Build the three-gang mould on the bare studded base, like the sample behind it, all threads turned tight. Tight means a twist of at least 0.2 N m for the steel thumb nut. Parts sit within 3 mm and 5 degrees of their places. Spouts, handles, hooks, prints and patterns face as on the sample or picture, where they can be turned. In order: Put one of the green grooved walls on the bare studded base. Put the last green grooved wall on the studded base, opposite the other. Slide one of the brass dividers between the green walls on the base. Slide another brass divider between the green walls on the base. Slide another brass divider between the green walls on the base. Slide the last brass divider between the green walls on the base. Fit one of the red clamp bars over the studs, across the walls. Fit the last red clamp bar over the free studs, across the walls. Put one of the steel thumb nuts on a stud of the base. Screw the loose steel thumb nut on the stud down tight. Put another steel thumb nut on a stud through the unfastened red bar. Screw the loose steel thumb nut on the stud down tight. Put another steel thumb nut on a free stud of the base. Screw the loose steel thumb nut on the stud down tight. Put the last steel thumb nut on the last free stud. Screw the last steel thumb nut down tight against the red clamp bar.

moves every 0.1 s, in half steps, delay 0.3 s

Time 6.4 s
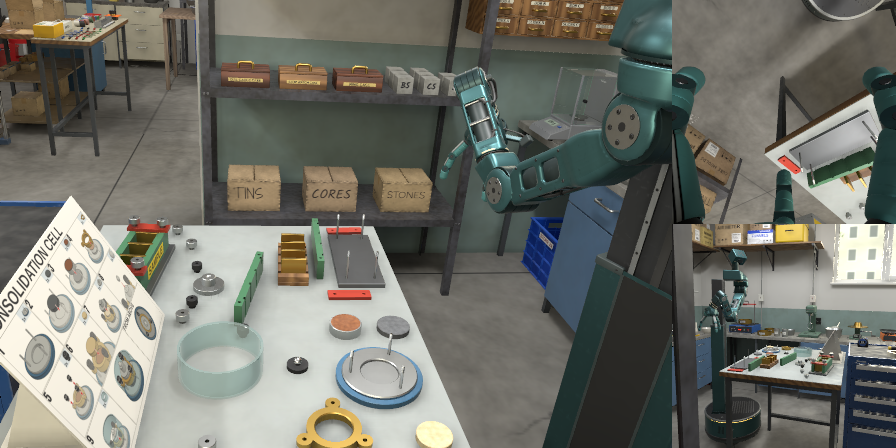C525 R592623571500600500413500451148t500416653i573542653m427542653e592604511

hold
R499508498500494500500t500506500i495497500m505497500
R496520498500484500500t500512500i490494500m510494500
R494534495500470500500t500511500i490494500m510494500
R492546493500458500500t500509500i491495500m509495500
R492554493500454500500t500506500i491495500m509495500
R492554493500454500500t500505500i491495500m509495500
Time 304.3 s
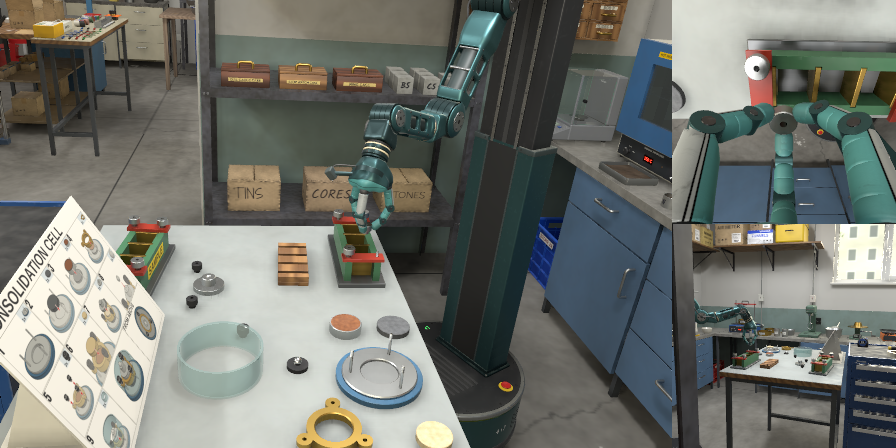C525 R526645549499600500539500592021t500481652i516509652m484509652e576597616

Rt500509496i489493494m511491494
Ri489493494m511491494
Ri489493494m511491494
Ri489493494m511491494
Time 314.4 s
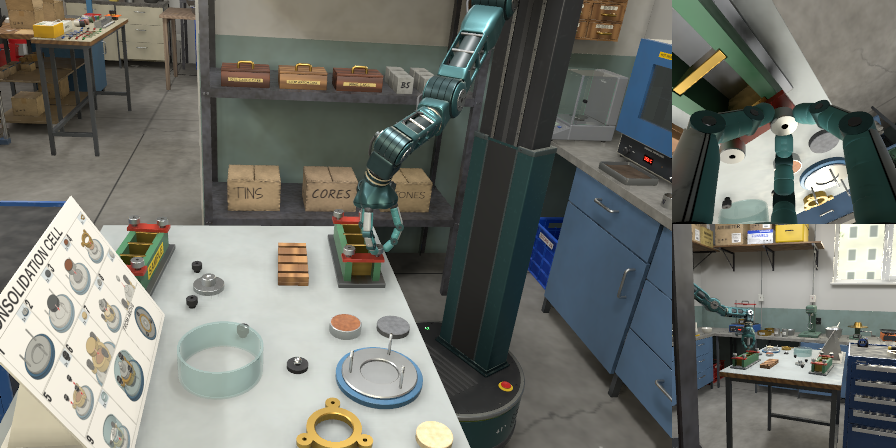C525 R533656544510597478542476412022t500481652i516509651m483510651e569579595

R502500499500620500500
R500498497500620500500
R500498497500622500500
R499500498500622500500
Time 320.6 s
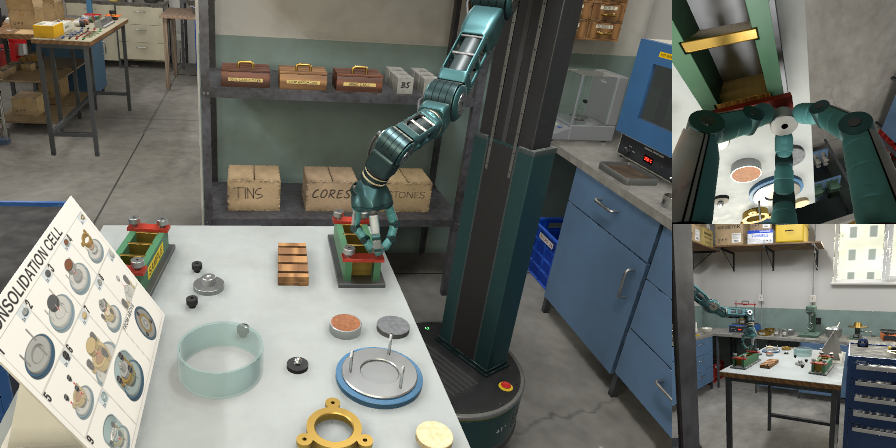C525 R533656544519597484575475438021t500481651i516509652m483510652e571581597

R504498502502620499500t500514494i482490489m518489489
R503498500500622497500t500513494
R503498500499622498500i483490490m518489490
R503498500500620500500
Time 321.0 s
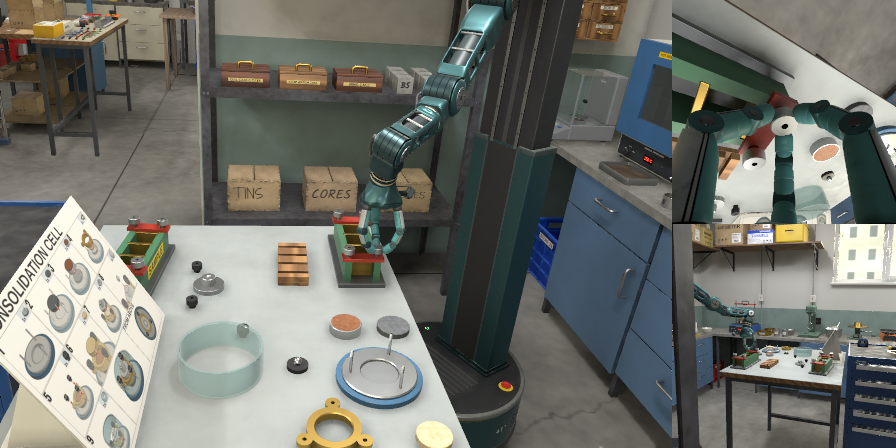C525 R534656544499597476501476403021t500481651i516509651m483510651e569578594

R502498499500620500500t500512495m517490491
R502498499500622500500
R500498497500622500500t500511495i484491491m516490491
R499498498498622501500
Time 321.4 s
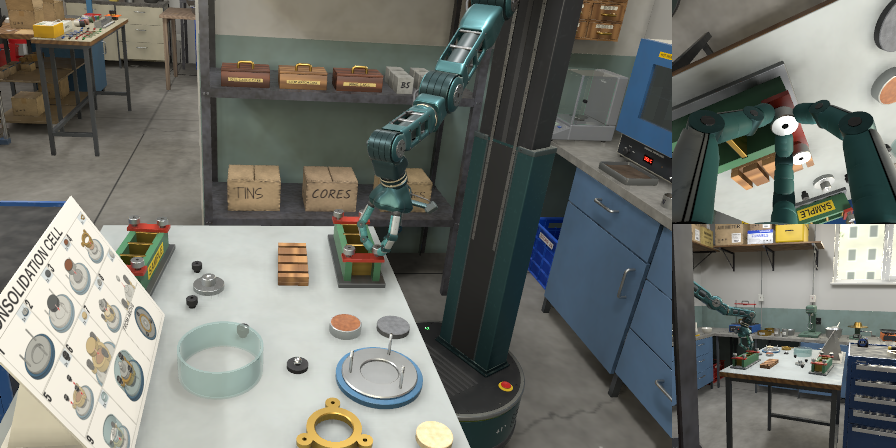C525 R534656543481597485425476438021t500481651i516509651m483510651e567576594

R499498498498620501500t500510496i485492492m515491492
R497498500498622501500m514492492
R497498500498622501500i486492493
R496498501498622501500t500509496m512493493
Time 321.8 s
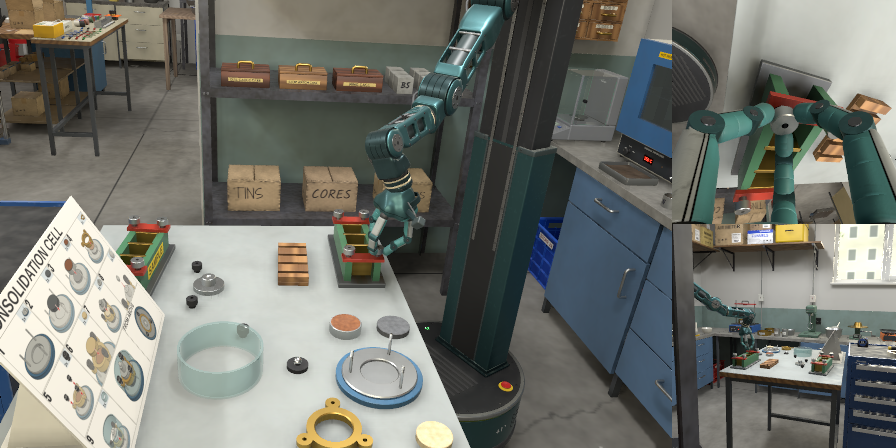C525 R534656543476597506405476518021t500481651i516509652m484509651e567578595

R496498501500622503500i487493493
R496498501500620503500t500508496m511493494
R495498504500622503500i488493494
R495498504498614504500t500507498i491495496m508495496
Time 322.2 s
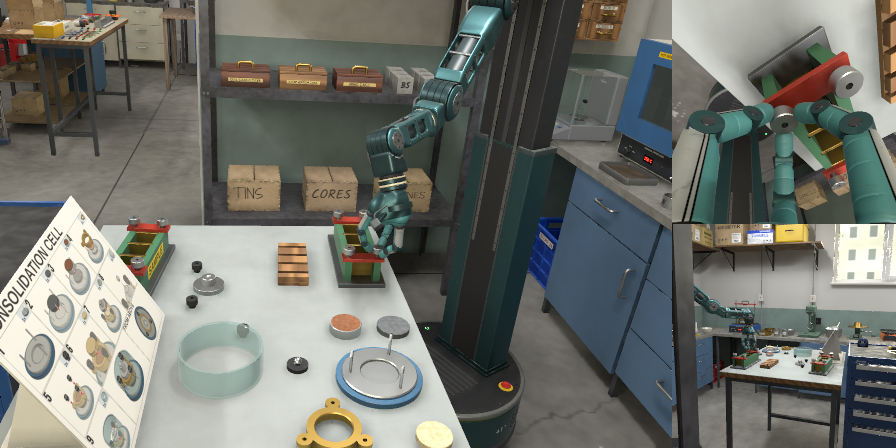C525 R534656543490597522453476585021t500480652i516509652m484509651e568582598

R497498502498574504500t500503499i497498499m503498499
R498498501500522503500t500499500i501500500m499500500
R501500502501458502500i501501500
R503500500501408502500t500499500i502501500m499501500
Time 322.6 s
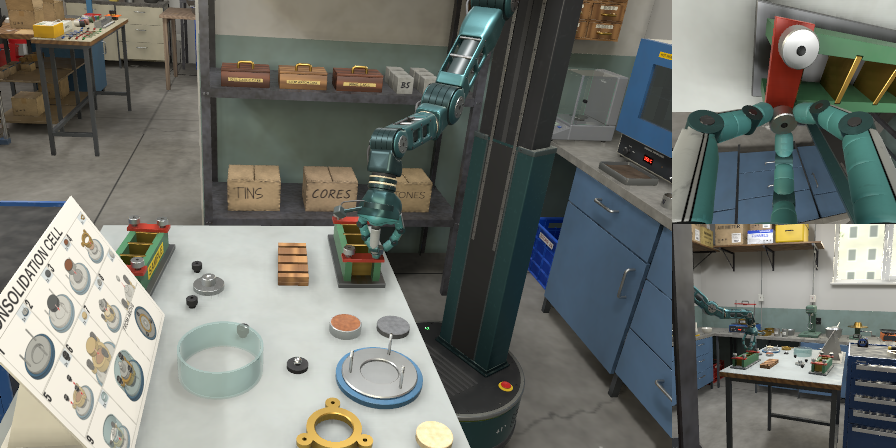C525 R533656543509597523531476592022t500480652i516509652m483510652e570584600

R503500500500384503500t500499500i502501500m498501500
R501500502498378501500t500498500i503502500m497502500
R501500502498378501500t500497499
R501498502500378500500t500498499
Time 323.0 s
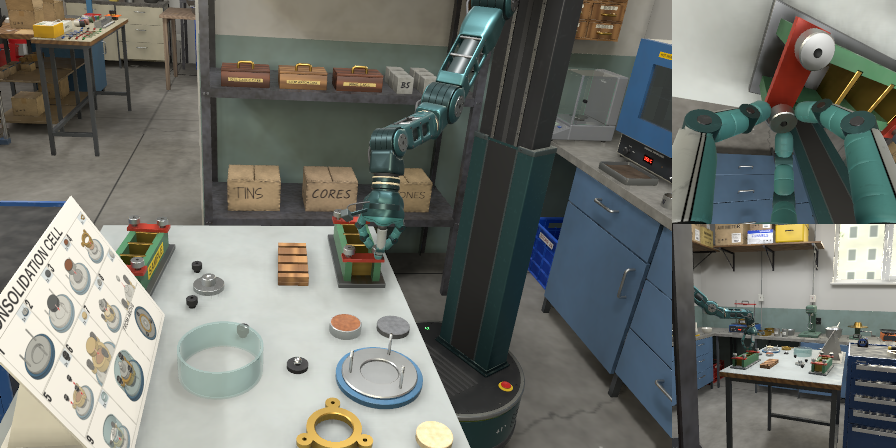C525 R534656543499597525495475597027t500477652i519511652m482510652e570584600

R502500503500378500500t500499500i502501500m498501500
R500500503500378500500
R500500503500380500500m498501501
R500498503502380499500t500499501i501501500
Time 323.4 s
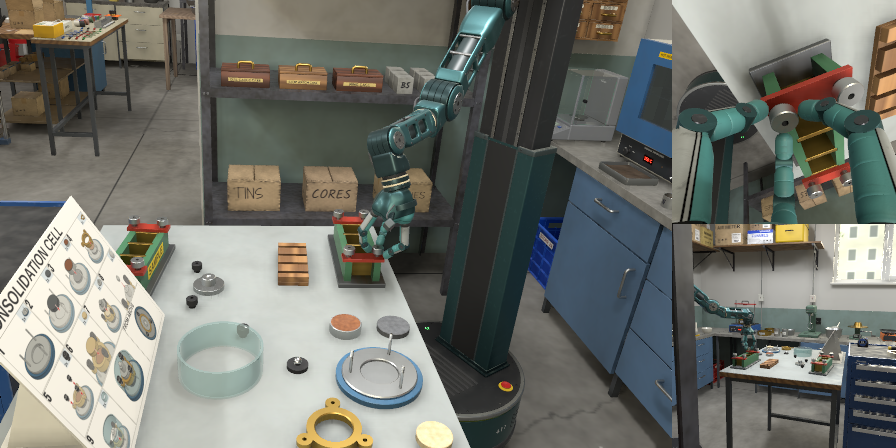C525 R534656544480597514421475557032t500474651i521512652m480512652e569582599

R500498503502378499500
R498500504500378500500
R497500502500380500500
R498500501500378500500
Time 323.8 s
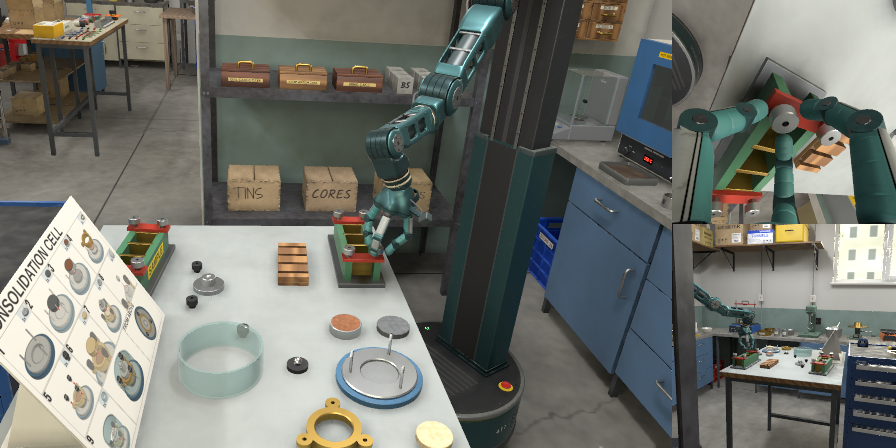C525 R534656544476597494406476475035t500474652i522513652m478513653e567578596

R500498500500380500500
R498500501500378500500
R497500500501378502500
R497500500501380502500
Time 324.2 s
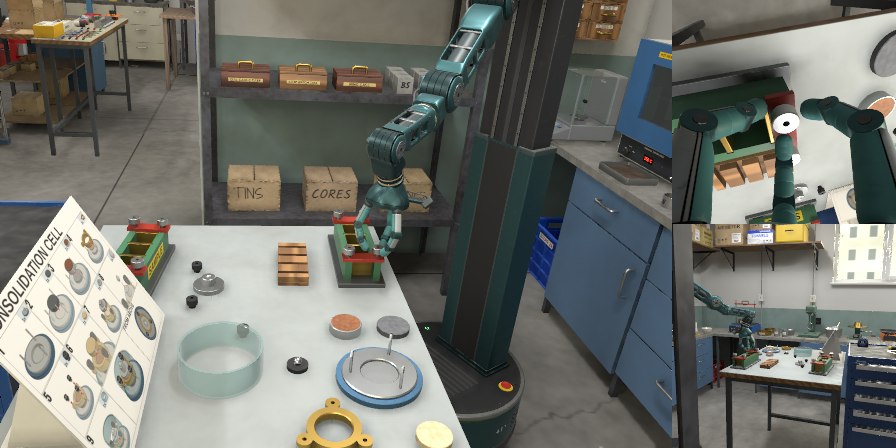C525 R533656544490597477460475412036t500473653i523513652m477513653e567576594

R499500498500380500500
R498500497500378500500
R499500498501378502500
R499500498501380502500
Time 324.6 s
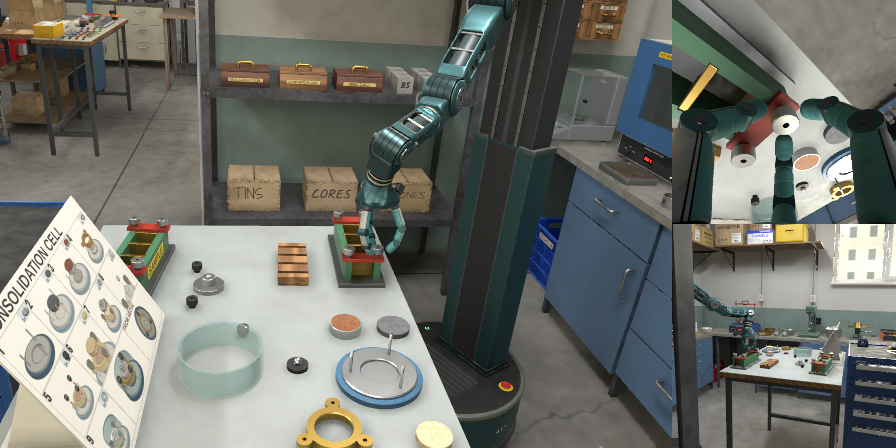C525 R533656544511597478543476413036t500473653i523513652m477513653e569578594

R500500497500380500500
R500500497500378500500t500504500i498499500m503498500
R500500497498378501500t500506500i496498500m505497500
R500500497498386501500t500506500
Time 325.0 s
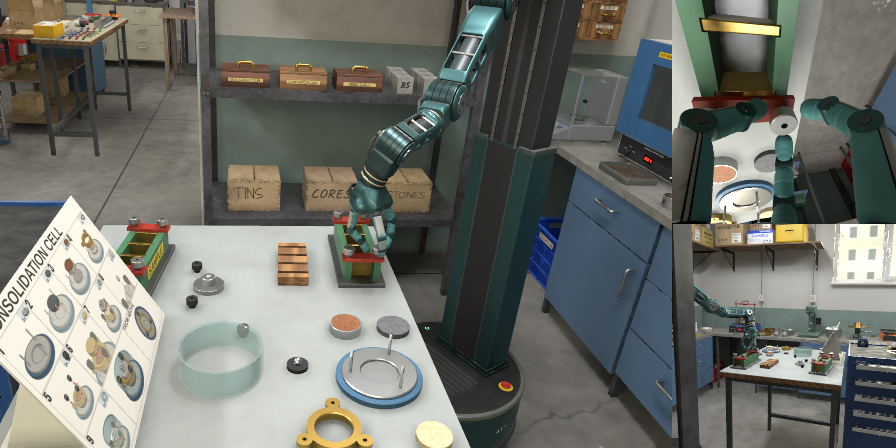C525 R533656544524597495595476479036t500473653i523513652m477513653e571582597

R499500498498430501500i496498500
R498500501500474500500t500505498i495497498m505497498
Rt500508496i491495496m510494495
Rt500504498i497498498m505497497
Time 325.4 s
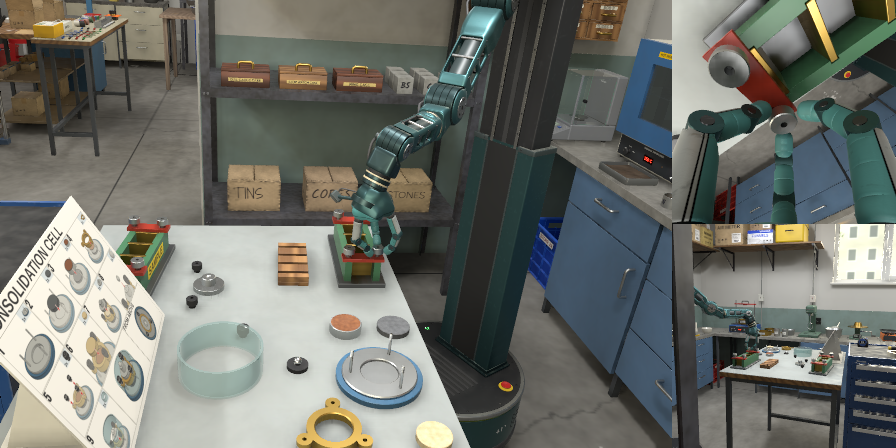C525 R533655543520597514580476556027t500478653i520511652m482511653e572584599

R500500503500510500500m505497497
R501500504500550500500t500504498i497498498m506497497
R499500506500594500500t500505497i495497497m507496496
R499500506500616500500t500508497i494496497m509494496
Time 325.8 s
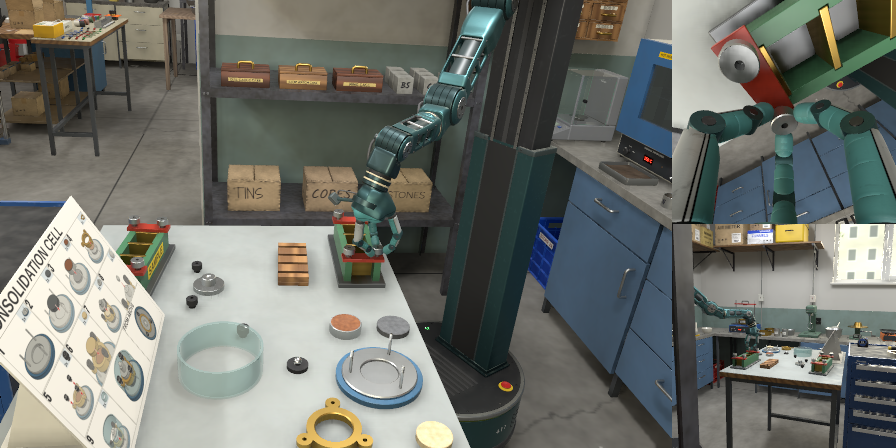C525 R533656543519597515577476559023t500480652i517510651m482510652e571585600

R502498506502620499500t500510495i490494495m513492493
R502498506502622499500t500514494i486492492m518489490
R502498506500622500500t500515493i485491491m519489489
R504498505500620500500
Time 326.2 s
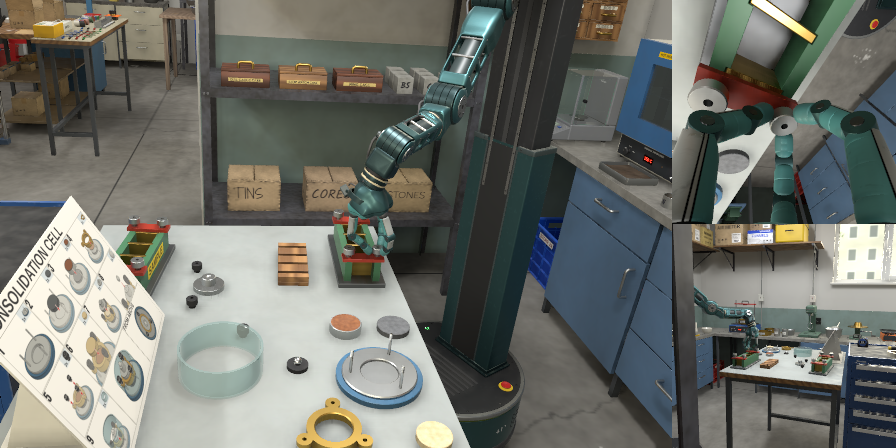C525 R533656543524597499597476498022t500480652i516509651m483510652e572584599

R502498503500620500500t500513494i485492492
R504498502502622499500i486492492
R504498502502622499500
R504498502500620500500t500512494i486492493m517490490
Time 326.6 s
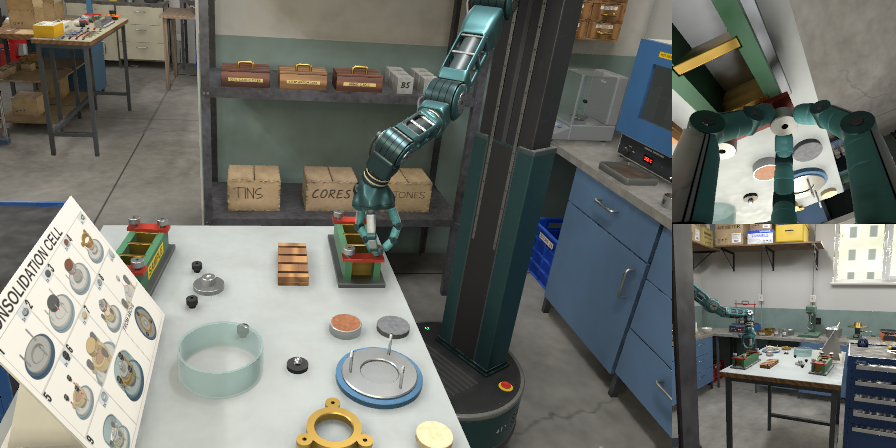C525 R533656544515597481560476424021t500481651i516509650m483510652e570581596

R503498500500620500500
R503498500499620498500
R502498499499620498500
R502498499500620500500
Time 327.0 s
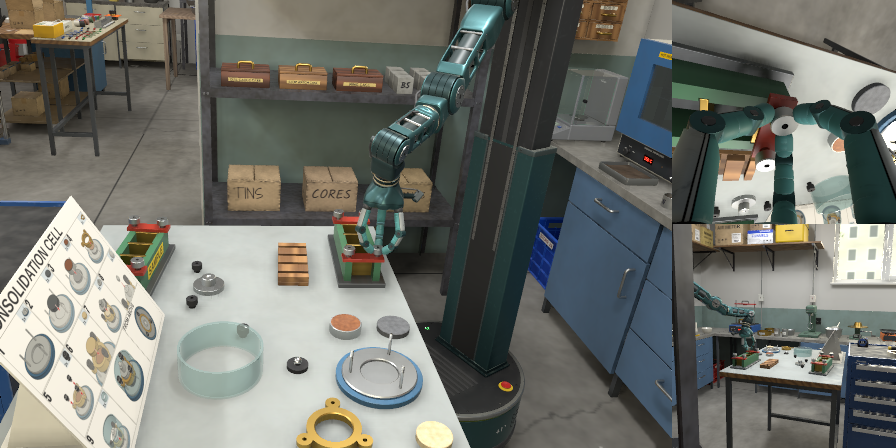C525 R534656544494597477479476405021t500481651i516509651m483510652e568577594

R502498499500622500500
R499498498498622501500
R499498498498622501500
R499498498498622501500
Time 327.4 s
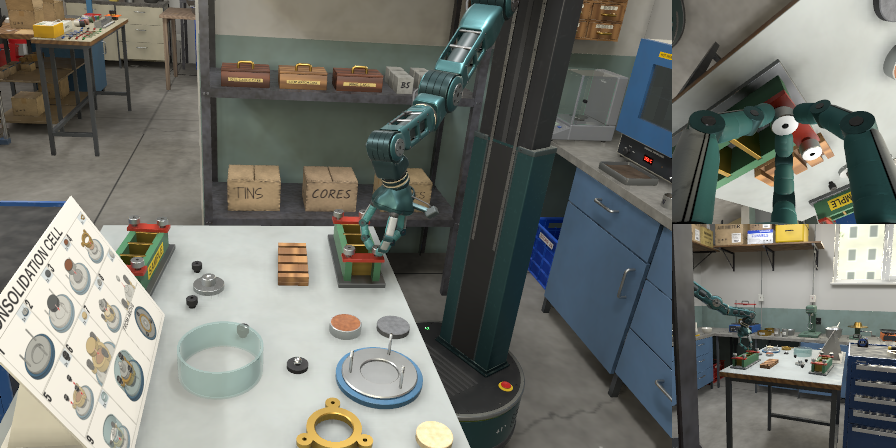C525 R534656543478597490414476456021t500481651i516509651m483510651e567576594

R497498500498622501500
R497498500498622501500
R496498501498622501500
R496498501498620501500
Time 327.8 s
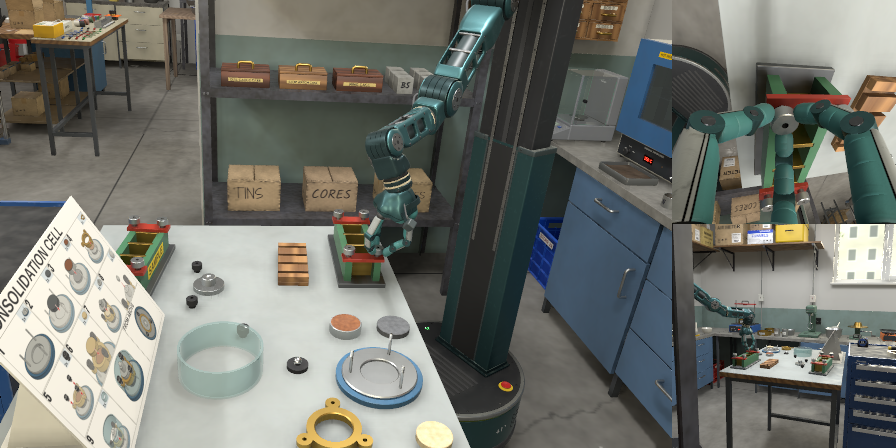C525 R534656543478597511411475539021t500481651i516509651m484509651e567579596

R496498501500622503500
R495498504500622503500
R495498504500614503500t500510496i489494494m513493493
R497498502500574503500t500503499i496498498m504497498
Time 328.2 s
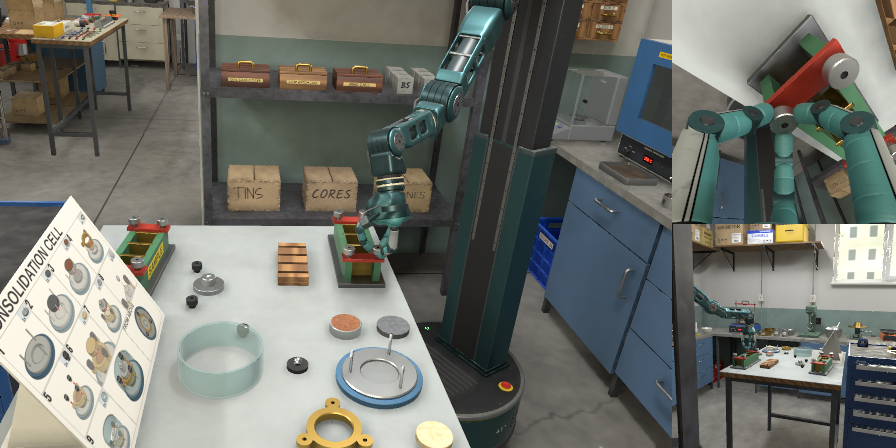C525 R534656543494597524473475593021t500481651i516509651m484509651e569583599

R500498503500522503500t500499500i501500500m499500500
R501498502500458503500i501501500
R504500502500408503500t500499500i502501500m499501500
R503500500500382503500t500499499i502501500m498501500
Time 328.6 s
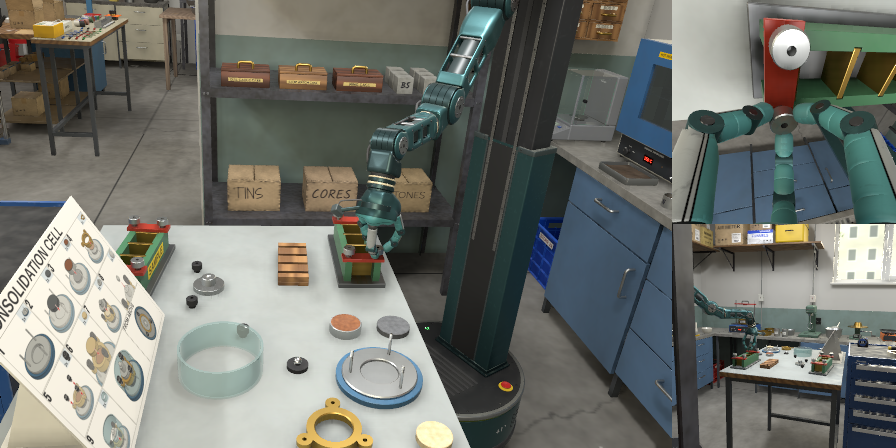C525 R533656543510597523536475590023t500480652i517510651m483510652e570584600

R503500500500378500500t500499499i502501500m497501500
R501500502500378500500t500499499i502501500
R501500502500380500500
R500500503500380500500
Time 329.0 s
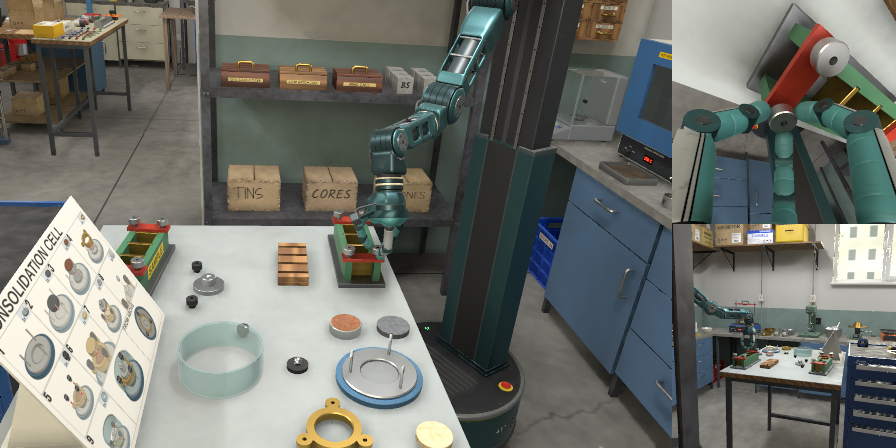C525 R534656543493597524473475593028t500477652i519511651m482511652e570584600

R500498503499378498500m498501500
R500500503499380498500t500499501i502501501
R500498503500380500500t500498501m498501501
R500498503500378500500i502501501
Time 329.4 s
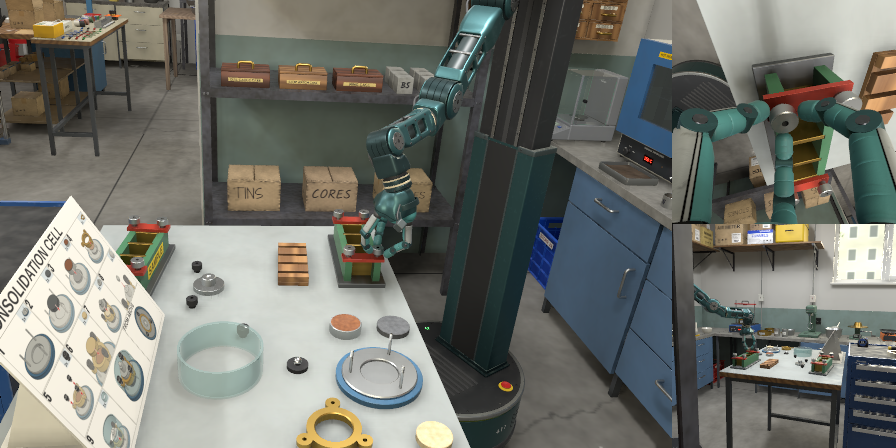C525 R534656544477597510411475538031t500476651i521512651m480512652e568581598

R500500503500380500500
R498500501500380500500m499500500
R498500501501378502500
R498498501501378502500
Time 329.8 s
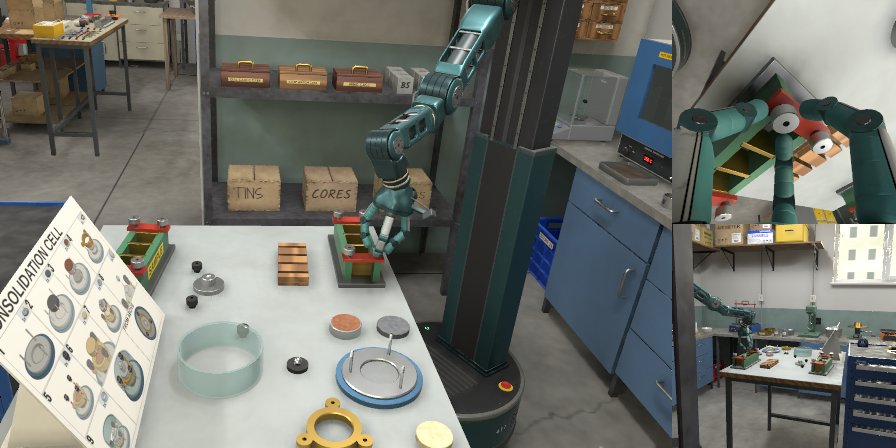C525 R534656544479597488414476455035t500474652i522513652m478513653e567577595

R498498501500378500500
R497500500502380499500
R497500500501380502500
R499500498501378502500
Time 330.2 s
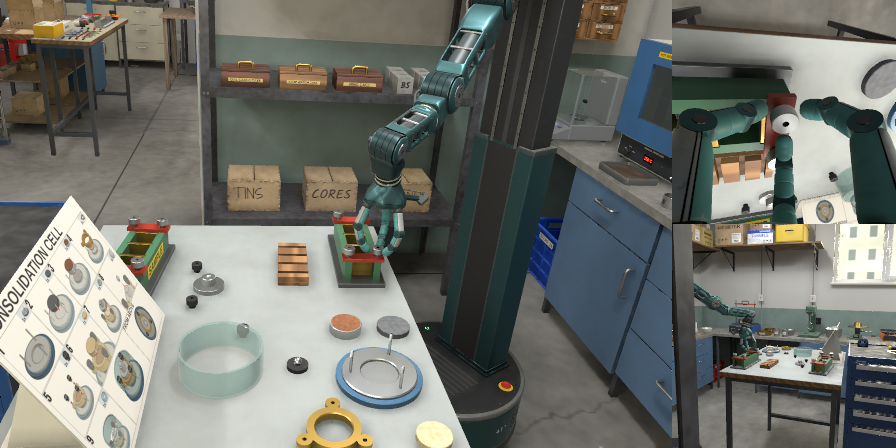C525 R533656544495597476481475405036t500474652i522513652m477513652e567576594

R499502498500380500500
R498500497500380500500
R499500498500380500500
R500500497500378500500
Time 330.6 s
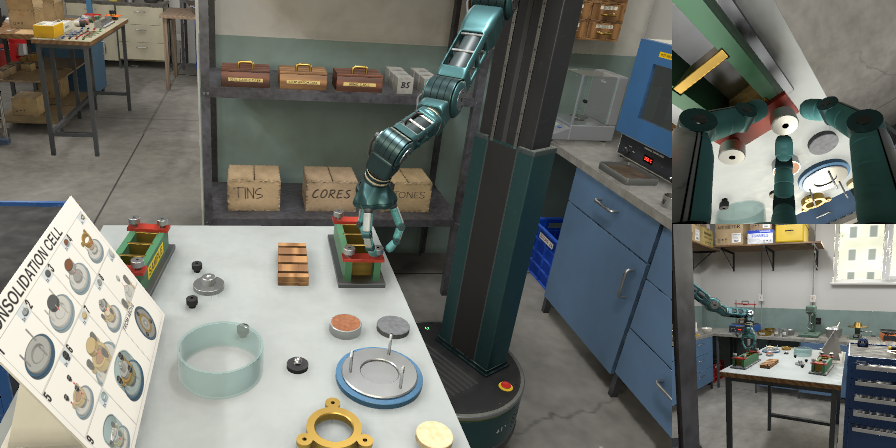C525 R533656544516597481562476425036t500474652i522513652m477513652e569579595

R500500497498378501500t500502500i498499500m502499500
R500500497498378501500t500504500i496498500m504497500
R500500497498388501500
R499500498498428501500t500504500i496498500m504497500
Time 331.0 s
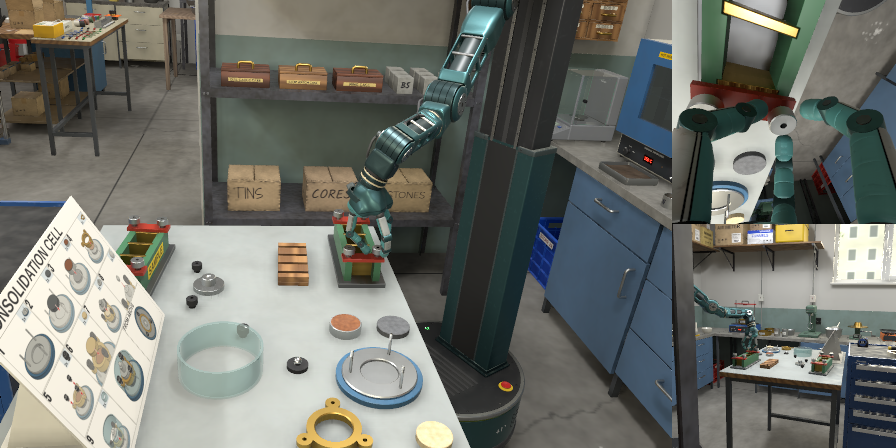C525 R533656543525597501597475500036t500474652i522513652m477513652e571582597

Rt500503499i496498498m504497498
R500500503500496500500t500511496i486492493m514492493
Rt500514494i482490490m518490490
Rt500511496i487493494m514492493
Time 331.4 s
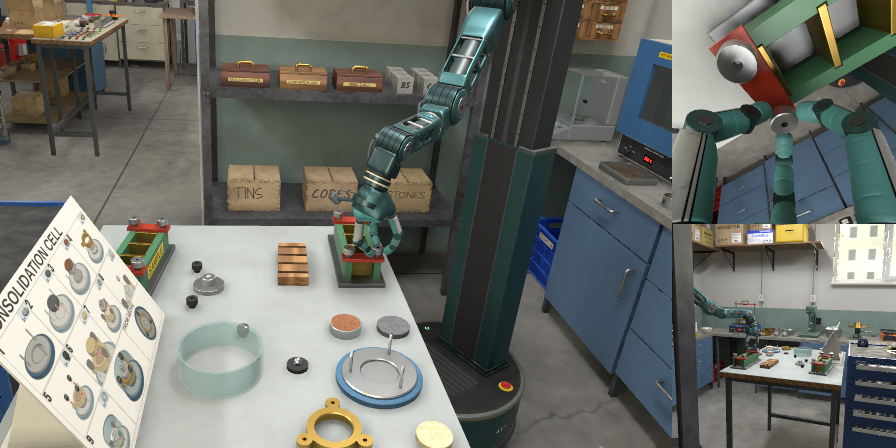C525 R533656543519597515577476559026t500478652i518511652m482511653e572585600

R498498501500508500500t500509496m513493494
R500500503502550499500i489494495m512493494
R499500506502596499500t500508496i490494495m511493494
R499500506500618500500i491495495
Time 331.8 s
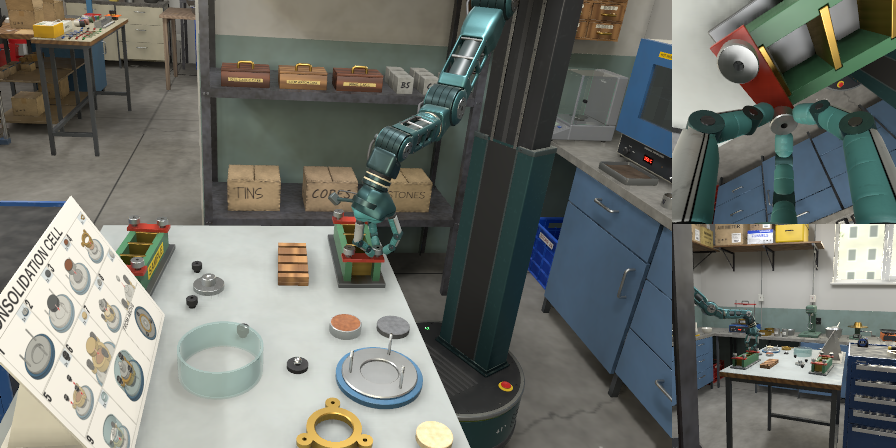C525 R533656543519597514577476559022t500480652i516509651m483510652e572585600

R501500504500620500500t500509496i490494495m512493494
R502500506500620500500t500510495i487493493m514491492
R502500506502620499500t500512494i485491491m517490490
R502500503502622499500
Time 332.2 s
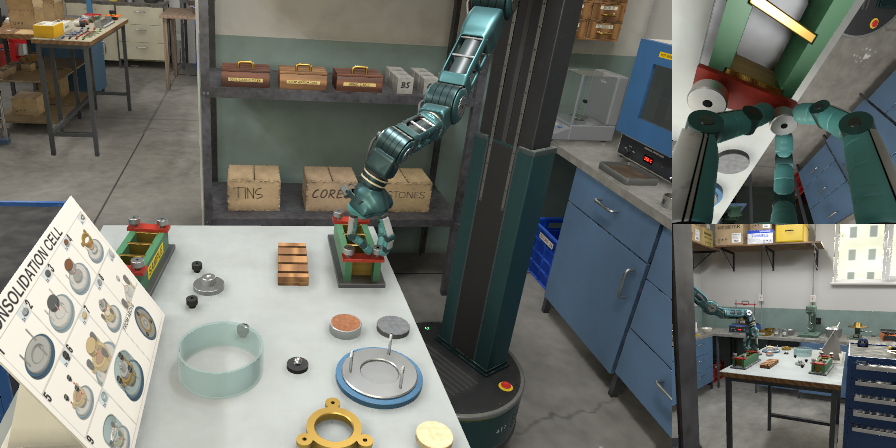C525 R533656543524597499597476498022t500480651i516509651m483510652e571584599

R502498503502620499500t500513494i484491491m518489489
R502498503500622500500t500514494i483490490m519489489
R504498502500622500500i482490490m519488489
R504498502500620500500
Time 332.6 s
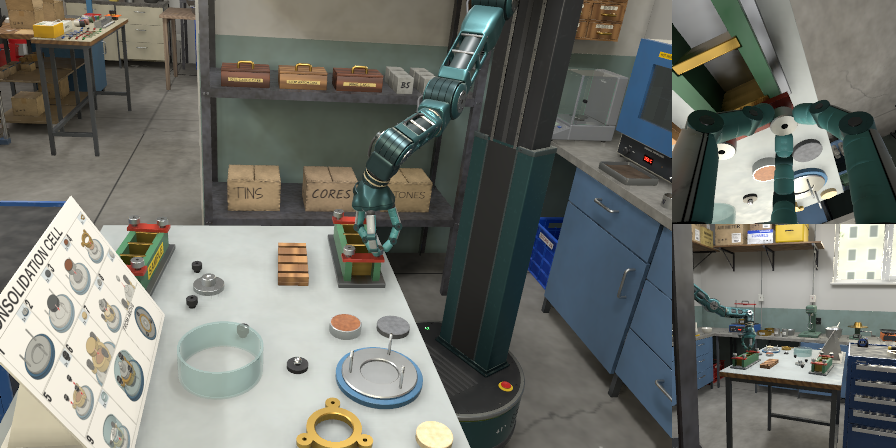C525 R533656543515597481560476424021t500481651i516509651m483510651e570580596

R503498500499620498500
R503498500499620498500t500513494i483490490m518489489
R503498500499622498500t500512494i484491491m517489490
R502498499499620498500
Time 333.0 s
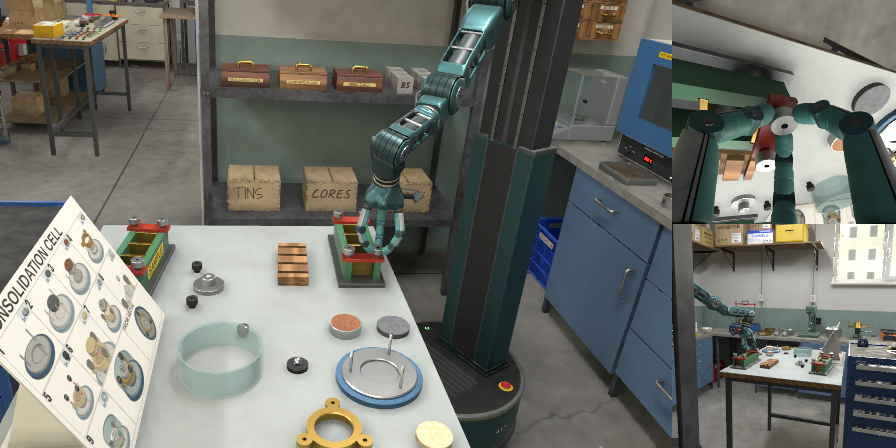C525 R534656543494597476480476405021t500481651i516509651m483510652e568577594

R502498499499622498500t500511495m516490491
R499498498500622500500m516490491
R499500498500622500500m516490491
R499500498498622501500i485491491m515491491
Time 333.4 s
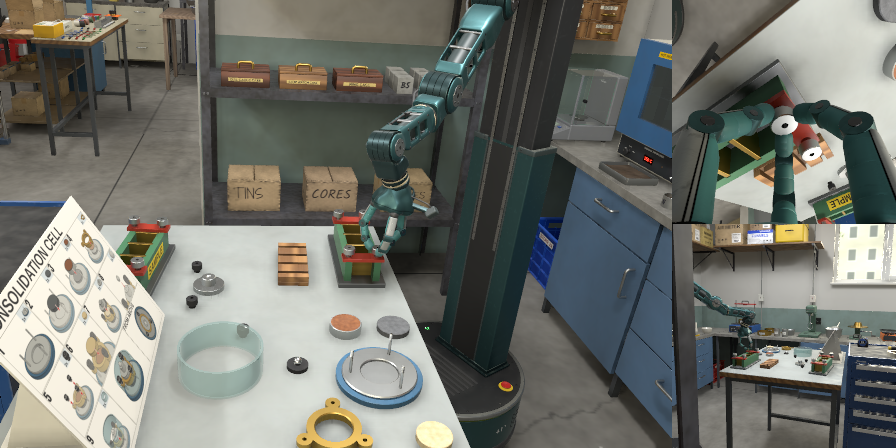C525 R534656543478597489414476456021t500481651i516509651m483510651e567576594

R499498498498622501500
R497498500498622501500
R496500501498622501500
R496500501497622502500
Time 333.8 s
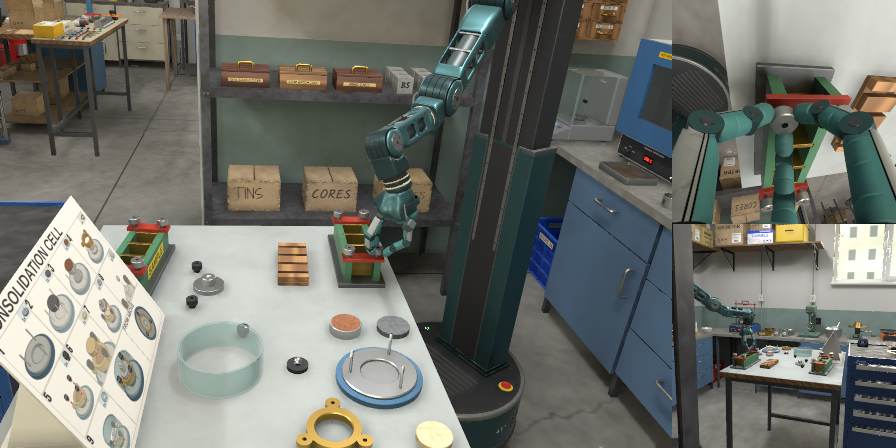C525 R534656543478597511411475538021t500481651i516509651m484509651e567578596

R497498502498622504500
R497498502500622503500t500513494i484491491m516490491
R497500502498614501500t500510496i488493494m512492494
R497500502498574501500t500504499i496498498m504497498
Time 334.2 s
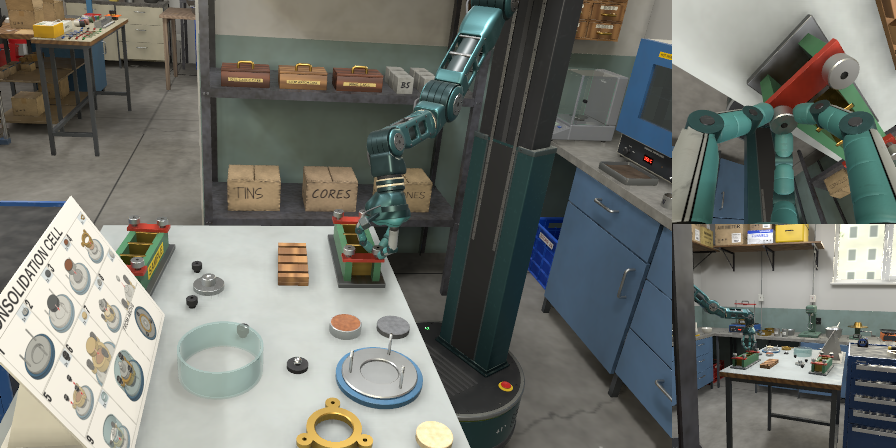C525 R533656543494597524473475593021t500480651i516509651m484509651e569582599

R500498503500524503500t500499500i501500500m499500500
R501500502501458504500t500499500i501501500
R503500500500406503500t500499500i502501500m499501500
R503500500500382500500t500499499i502501500m498501500
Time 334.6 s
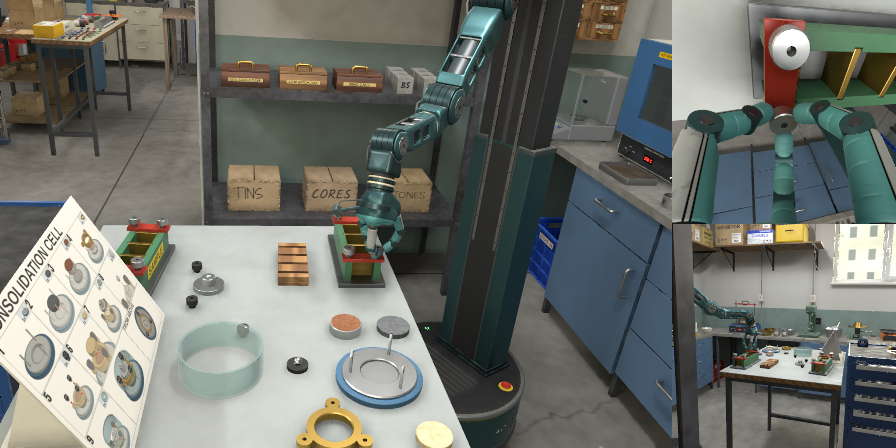C525 R533656543510597522536476590023t500479652i516509651m483510652e570585600

R503500500500378500500t500499499i502501500m497501500
R503500500498378501500t500499499i502501500
R501500502498378501500
R501498502500378500500
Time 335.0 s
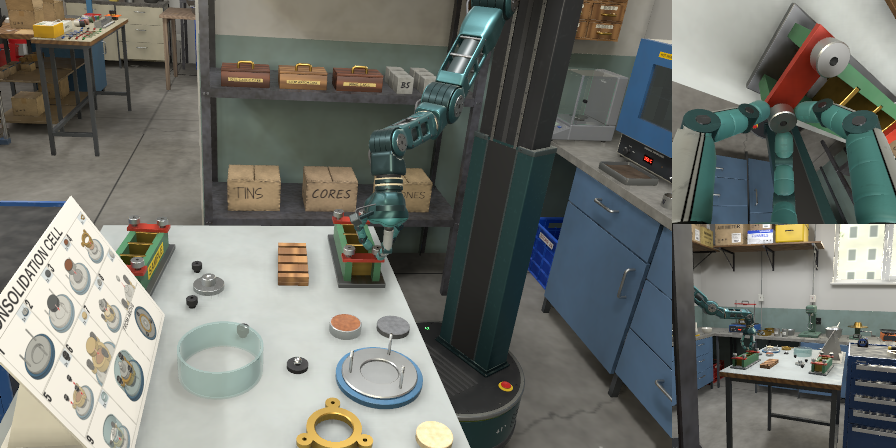C525 R534656544494597524473475593028t500476652i519511652m482511652e570584600

R500498503502378499500i501501500m499501500
R500500503500380500500t500499501m498501500
R500500503500380500500i502501501
R500500503502380499500t500499501m498501501
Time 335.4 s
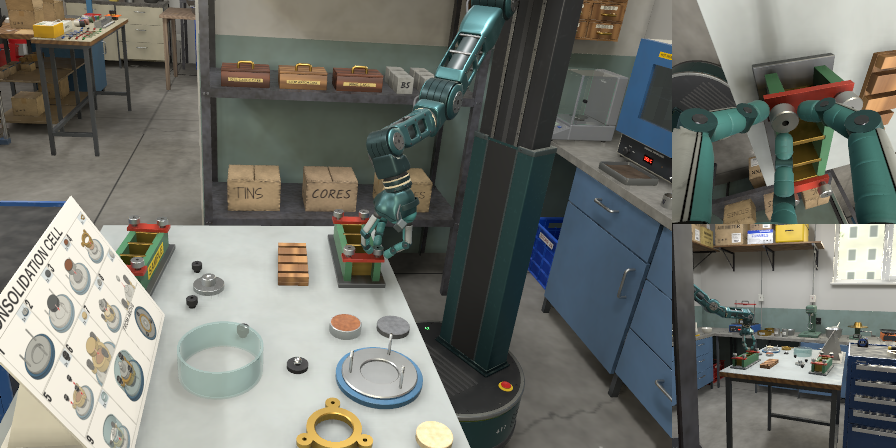C525 R534656544477597510411475538031t500475651i520512652m480512652e568581598

R500498503502380499500
R498498501500378500500t500499500
R498500501500378500500
R498500501500378500500
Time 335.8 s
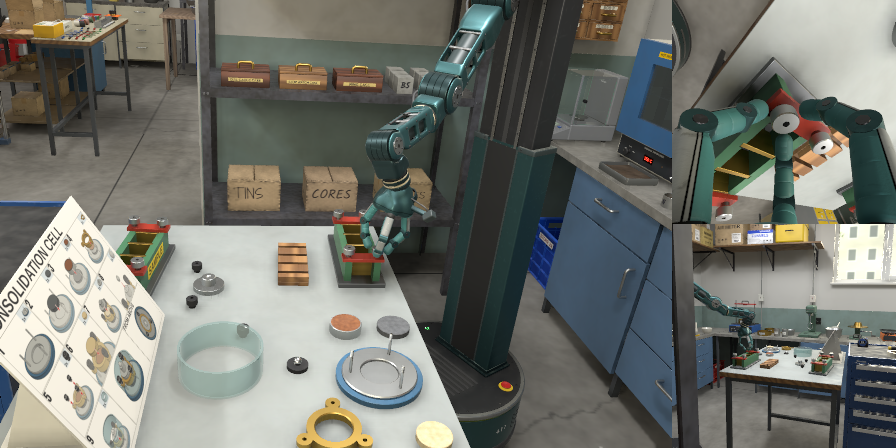C525 R534656544478597489414476455034t500474652i522513652m478513652e567577595

R497498500500380500500
R497500500501380502500
R497500500501380502500
R499500498500380500500
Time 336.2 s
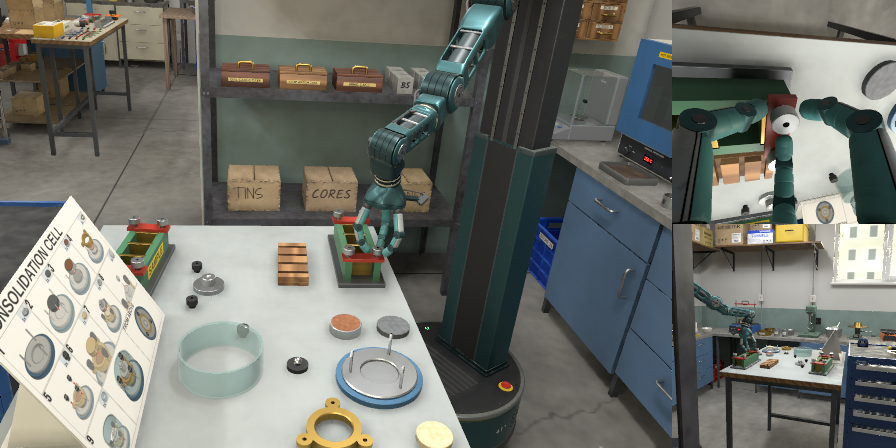C525 R533656544495597476481475405036t500473652i522513652m477513653e567576594

R499500498500378500500
R499500498501378502500
R499500498501380502500
R500500497500380500500
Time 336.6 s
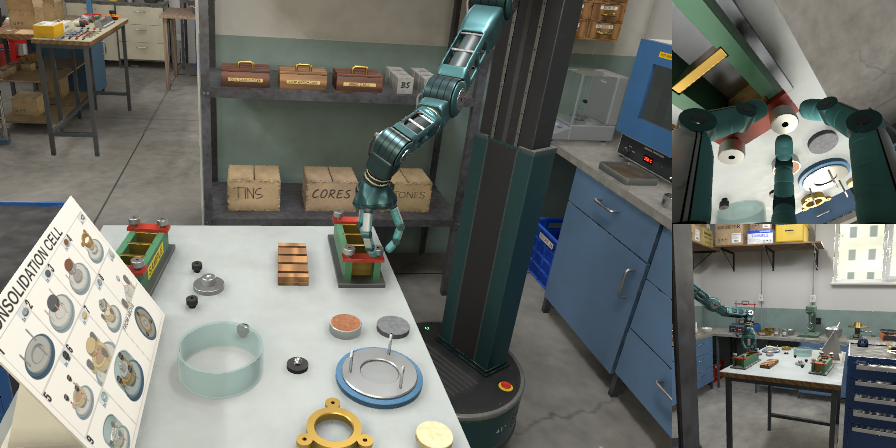C525 R533656543516597481561475425036t500473652i522513652m477513653e569579595

R500502497500380500500t500502500i498499500m503498500
R500500497498378501500t500504500i496498500m505497500
R500500497498386501500t500504500i496497500
R499500498500428500500t500504500i496497500m505497500
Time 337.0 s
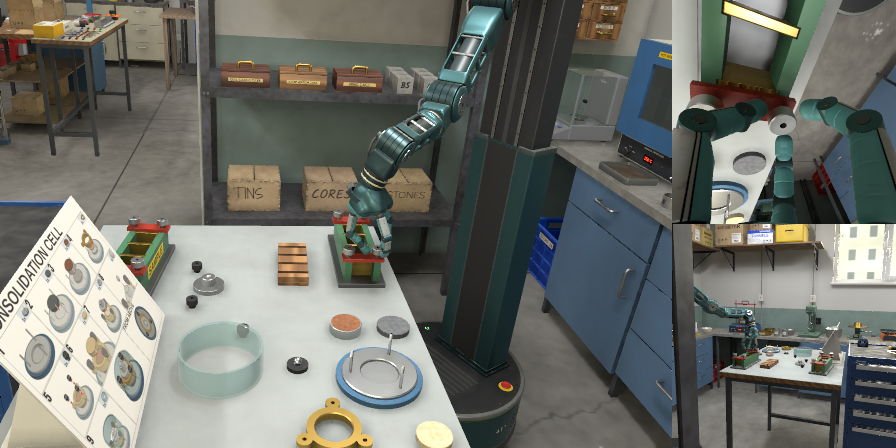C525 R533656543525597500597475500035t500473652i522513652m477513653e571582597

R498500501500474500500t500504500i497498500
Rt500501499i497498498m503498498
Rt500508496i489493494m512493493
Rt500515493i481489489m520488488
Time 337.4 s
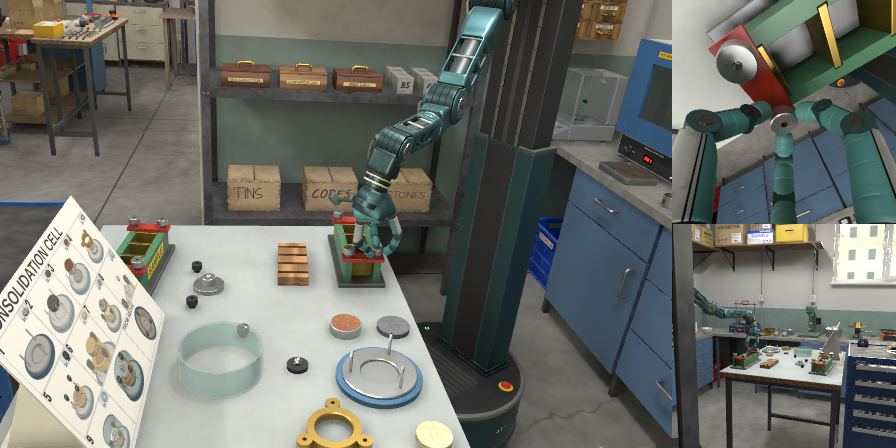C525 R533656543519597515577475559025t500478652i518510653m482510653e571584599

hold
R498498501500526500500t500515493i481489489m521488488
R498498504500574500500m520488488
R499498506500608500500t500514493i482490489
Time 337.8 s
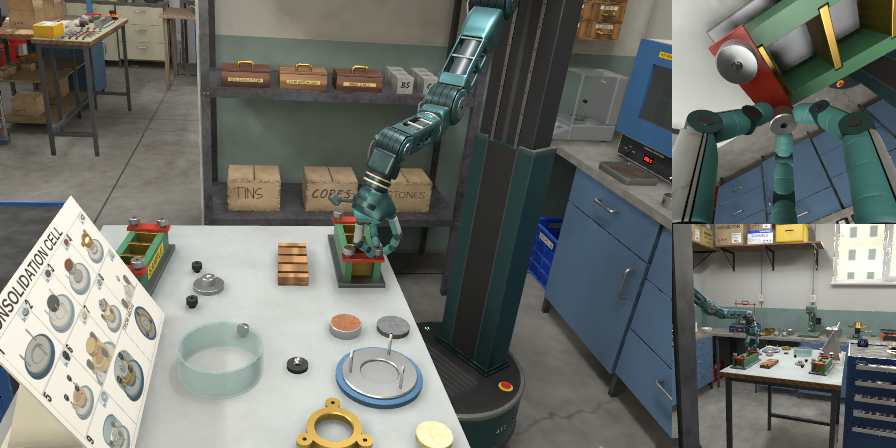C525 R533656543519597515577476559021t500480651i516509651m484509652e571585600

R499498506502620499500i483490490m519489489
R499498506502622499500t500516492i481489488m522487486
R502498506500622500500t500517491i478487486m524486484
R502498506500620500500t500519490i475486484m527484482
